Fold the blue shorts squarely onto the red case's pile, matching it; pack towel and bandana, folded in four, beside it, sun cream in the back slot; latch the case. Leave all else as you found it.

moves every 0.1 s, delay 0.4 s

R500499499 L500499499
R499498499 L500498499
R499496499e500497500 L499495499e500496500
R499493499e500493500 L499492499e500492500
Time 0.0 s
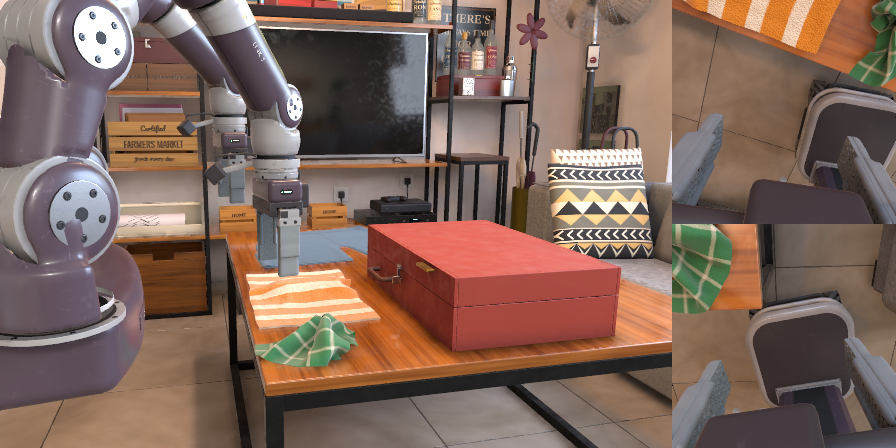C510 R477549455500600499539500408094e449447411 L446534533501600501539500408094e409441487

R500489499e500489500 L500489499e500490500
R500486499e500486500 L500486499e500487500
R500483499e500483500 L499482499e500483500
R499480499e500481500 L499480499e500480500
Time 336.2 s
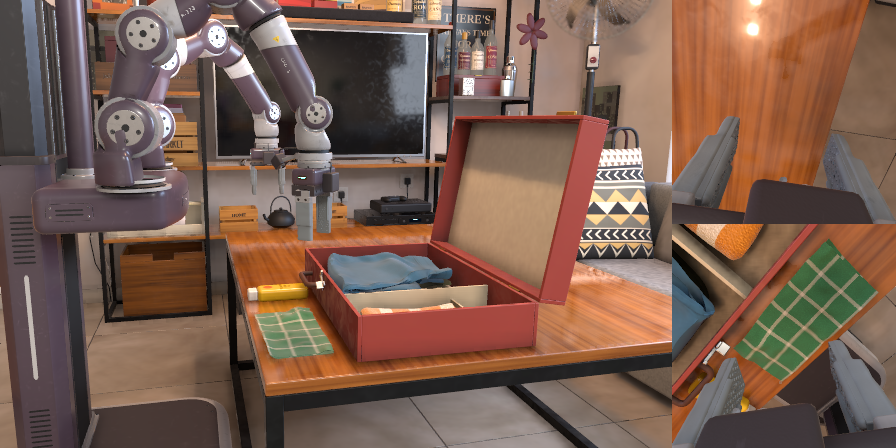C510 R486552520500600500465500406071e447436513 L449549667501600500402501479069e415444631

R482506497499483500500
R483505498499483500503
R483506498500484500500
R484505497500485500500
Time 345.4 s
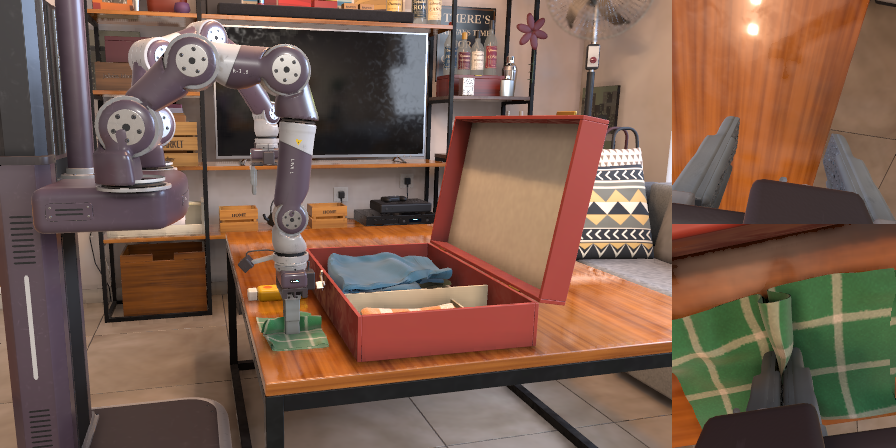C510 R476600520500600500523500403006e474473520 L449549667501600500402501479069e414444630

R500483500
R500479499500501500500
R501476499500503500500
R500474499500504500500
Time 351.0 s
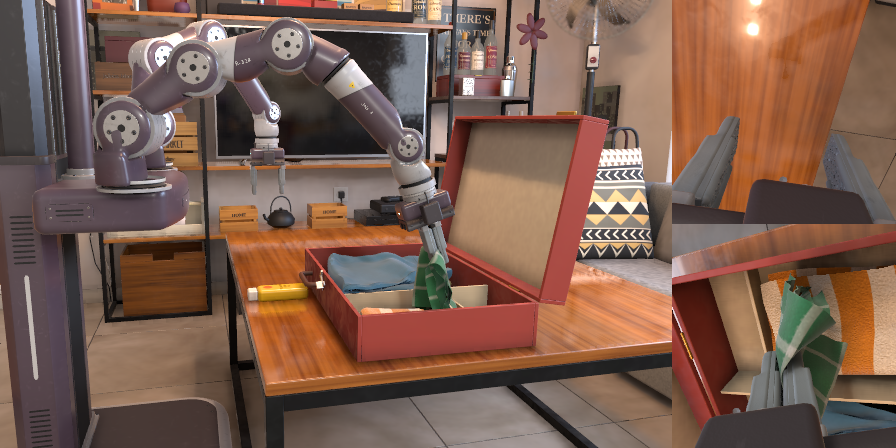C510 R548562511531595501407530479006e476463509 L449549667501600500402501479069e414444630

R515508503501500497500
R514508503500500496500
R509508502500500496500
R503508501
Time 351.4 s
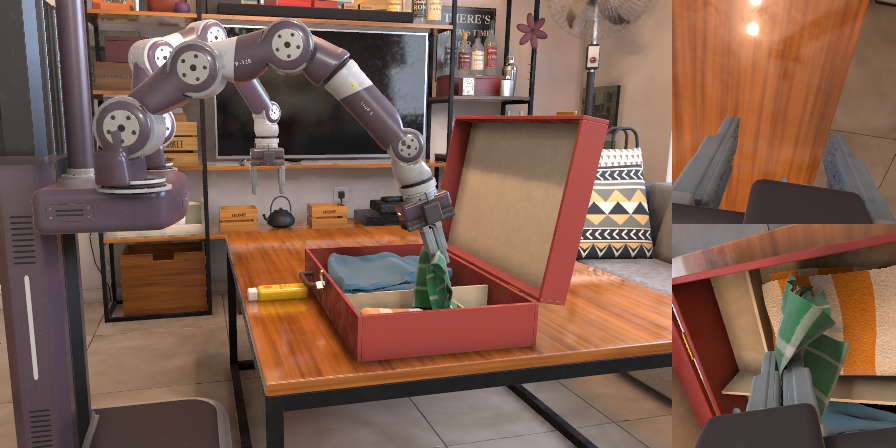C510 R549563512532595501407531479006e477464509 L449549667501600500402501479069e414444630

R500508500500500498500
R500509500500500498500
R501509500501500498500
R500509499501500498500
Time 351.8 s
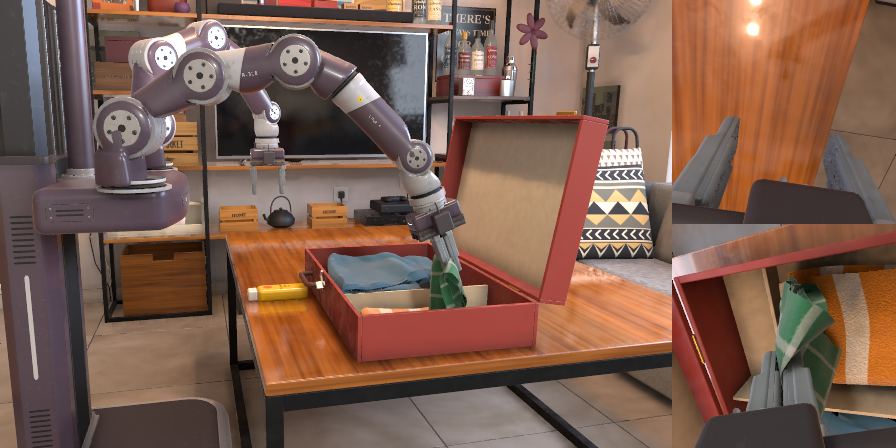C510 R555567513536593501409535479006e480470510 L449549667501600500402501479069e414444630

R497508498500500498500
R492507498500500498500
R490506498500500498500
R490506497500500498500
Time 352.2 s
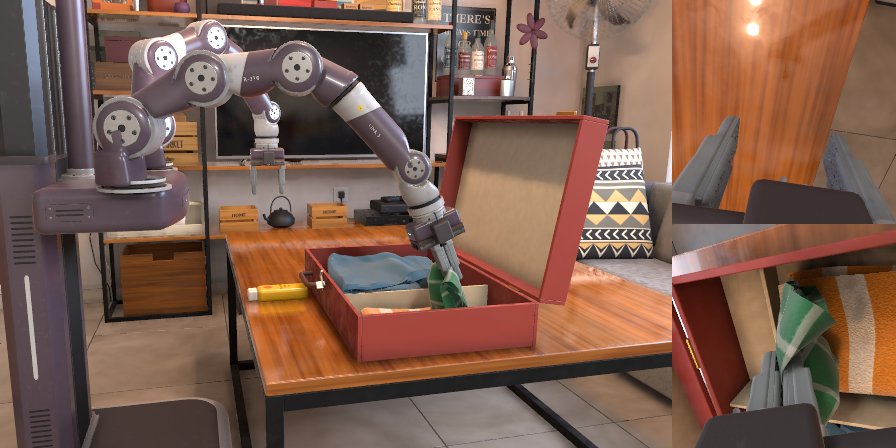C510 R555571513538592502410538479006e480473510 L449549667501600500402501479069e414444630

R490507497
R491507498500500499500
R491507498500500498500
R491507498500500498500
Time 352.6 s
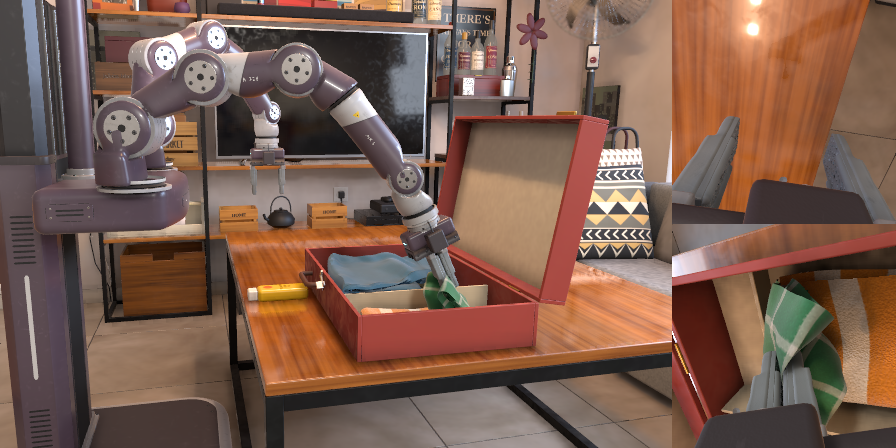C510 R553575513541591502411540479006e480473510 L449549667501600500402501479069e414444630

R490508497500500498500
R491507497
R491507497500500498500
R491507497
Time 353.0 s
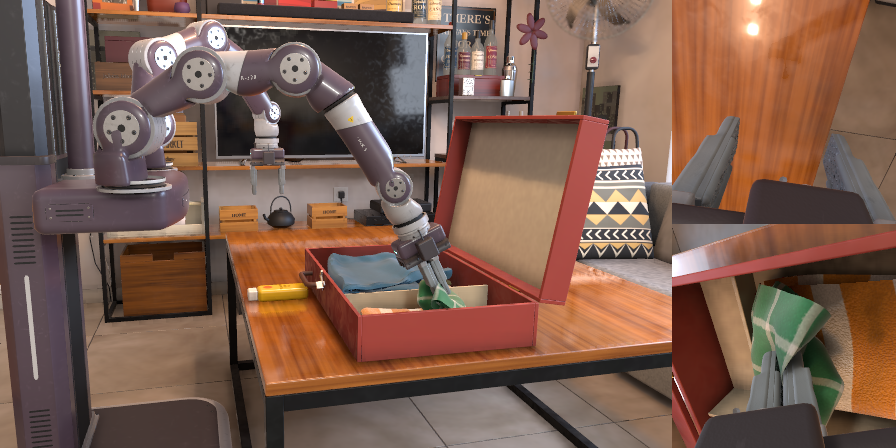C510 R549578512543590502412542479006e480473509 L449549667501600500402501479069e414444630

R490508497500500498500
R490508498500500498500
R490508498500500498500
R491507497
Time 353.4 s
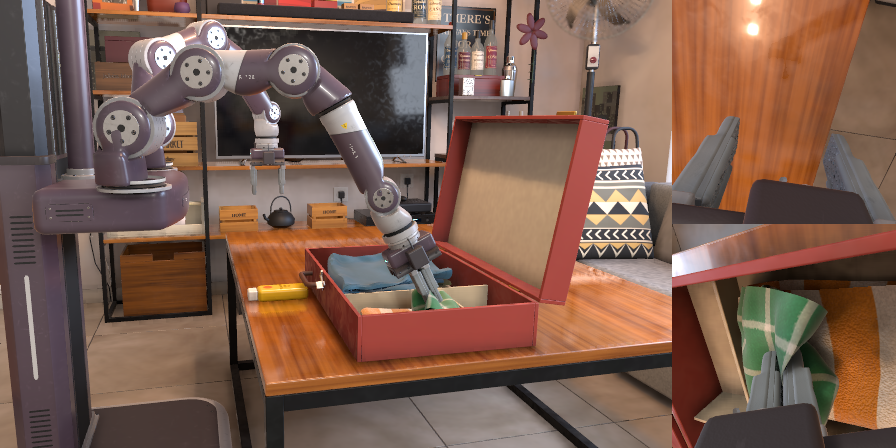C510 R545582511545589502413545479006e479474509 L449549667501600500402501479069e414444630

R492506498500500498500
R493505498
R493504498500500498500
R493504498
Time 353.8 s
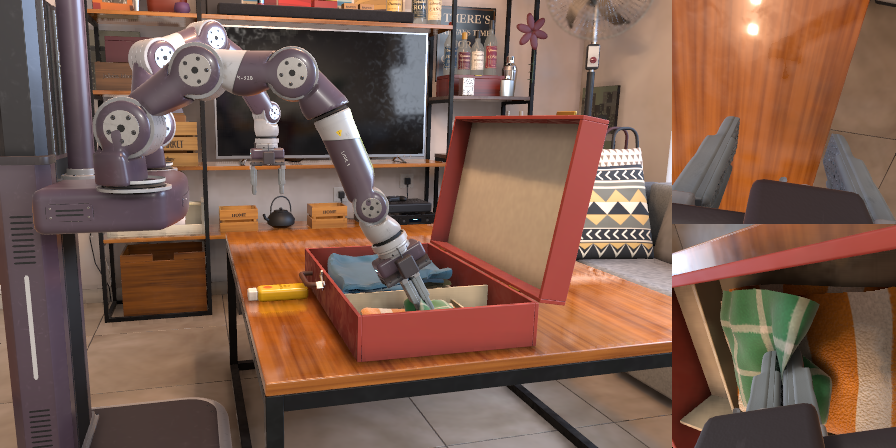C510 R541586510548588501414547479006e479475509 L449549667501600500402501479069e414444630

R492505498500500498500
R493505498
R496502499
hold
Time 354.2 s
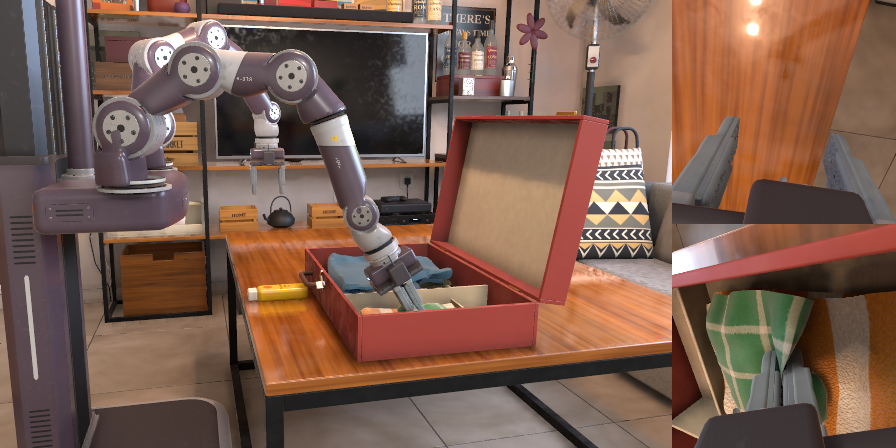C510 R538588509550587501415549479006e478477508 L449549667501600500402501479069e414444630

hold
hold
R499499499500500500510
R498498499500500500508
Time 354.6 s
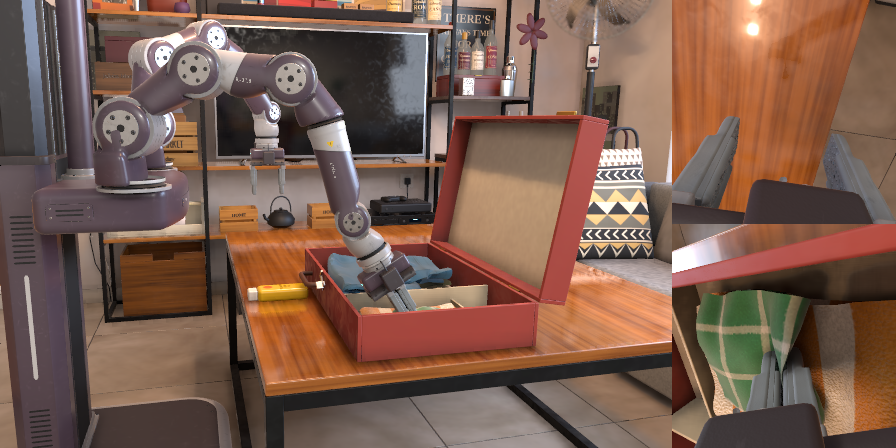C510 R536590509551586501416550479006e478478508 L449549667501600500402501479069e414444630

hold
R499498500500500500507
hold
R498498499
R496496499
